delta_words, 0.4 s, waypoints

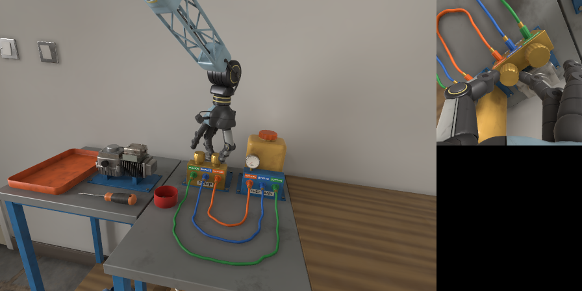R 20 318 759, -1 100 0, -64 0 77, 32, tips 0 -29 175, 30 104 172, 0 27 177, -30 105 172. Camera 457, 3 35 94, 100 -8 0

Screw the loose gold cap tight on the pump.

R right 1 away 2 cw 43 tipright 1 close 14t500524491i500495503m500463483r500495503
